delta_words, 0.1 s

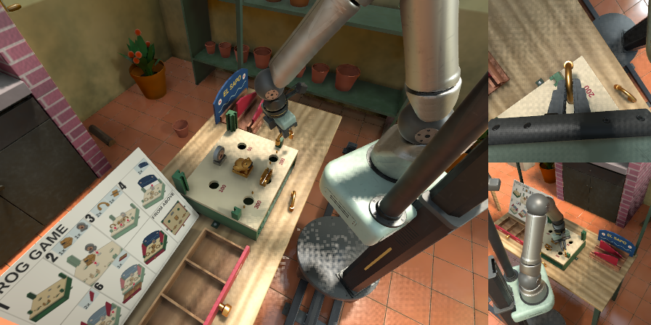R 126 581 592, 29 94 18, 52 0 -85, 9. Base. Camera 752, -1 78 63, 100 1 0

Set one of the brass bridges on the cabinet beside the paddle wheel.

R left 38 near 63 tipnear 1 ccw 9 close 2
